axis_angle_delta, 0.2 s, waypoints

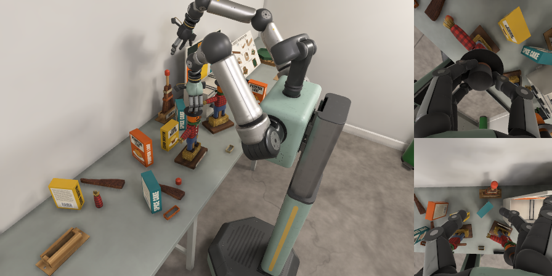R 713 -225 484, 42 3 -91, 4 -100 -2, 62, tips 0 -41 145, 23 102 129, 0 39 147, -23 102 129. L 484 -13 321, -1 1 -100, 71 -70 -1, 34, tips 0 22 143, 23 -18 145, 0 -30 146, -23 -16 144. Base. Camera -85 1009 1095, 33 -70 -63, -88 -47 6

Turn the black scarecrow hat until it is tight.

right position: 0.0 0.0 0.0; gripper: 6.2; thumb: 0.0 0.0 0.0; index: 0.0 0.0 0.0; middle: 0.0 0.0 0.0; ring: 0.0 0.0 0.1
left position: -0.3 -0.1 -0.9; rotation: -0.02 0.00 -1.00 22.5; gripper: 2.0; thumb: 0.0 -2.1 -0.9; index: 0.0 0.6 -0.2; middle: 0.0 1.9 -0.4; ring: 0.0 0.4 -0.1
base: 0.0 0.0 0.0
